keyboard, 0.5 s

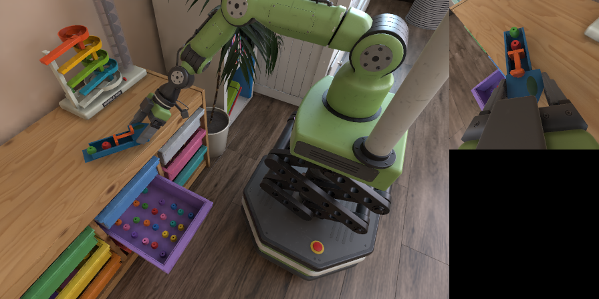R -274 594 569, -66 66 -34, -47 -1 88, 71. Camera 1181, 0 77 64, 100 0 0

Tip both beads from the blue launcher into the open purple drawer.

> d72 f15 s86 q11 j2 x13
